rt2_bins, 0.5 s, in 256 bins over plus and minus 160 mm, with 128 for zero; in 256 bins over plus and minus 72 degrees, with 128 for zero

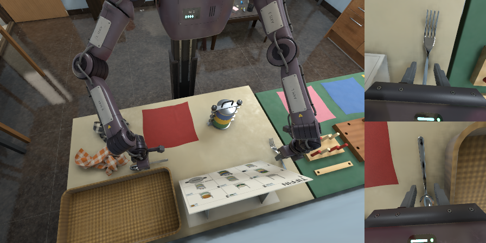R 482 -326 33, 0 0 -100, 100 0 0, 40. L 610 323 32, 0 0 -100, 0 100 0, 40. Base. Camera 762 -223 844, -49 13 -86, 24 97 1

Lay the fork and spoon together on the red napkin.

0 127 129 126 128 128 128 163 128 131 127 128 128 128 163 128 128 128
